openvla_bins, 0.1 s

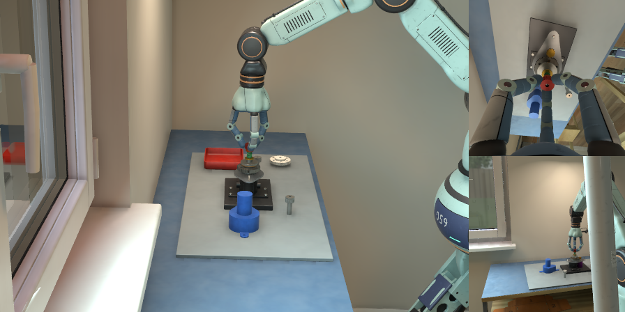R 38 -31 1943, -3 94 34, 94 14 -30, 18, tips 0 -17 146, 15 8 146, -14 8 146. Base. Camera 781, 3 -94 -34

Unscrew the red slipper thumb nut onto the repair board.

128 128 128 128 128 128 6 128 124 130 133 132 131 122 130 131 128 128 128
